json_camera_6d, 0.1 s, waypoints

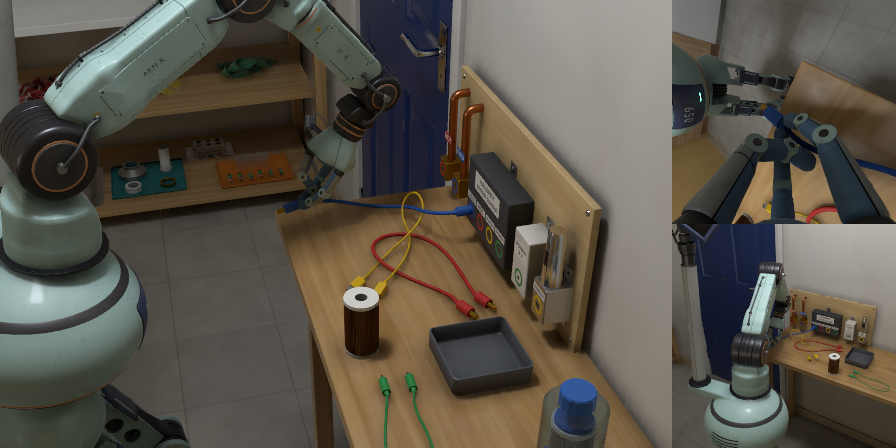R -60 -47 1685, -52 78 35, 85 41 34, 14, tips 0 25 111, 11 2 150, -9 2 149. Base. Camera 920, -3 -84 -53
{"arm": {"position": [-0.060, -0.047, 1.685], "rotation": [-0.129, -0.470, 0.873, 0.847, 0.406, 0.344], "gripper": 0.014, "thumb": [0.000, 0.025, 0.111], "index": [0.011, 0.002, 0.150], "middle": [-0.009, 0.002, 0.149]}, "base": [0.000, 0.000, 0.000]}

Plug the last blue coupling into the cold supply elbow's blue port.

{"arm": {"position": [-0.067, -0.065, 1.685], "rotation": [0.384, -0.445, 0.809, 0.845, 0.522, -0.114], "gripper": 0.001, "thumb": [0.000, 0.025, 0.111], "index": [0.002, 0.002, 0.146], "middle": [0.002, -0.001, 0.145]}, "base": [0.000, -0.001, 0.000]}
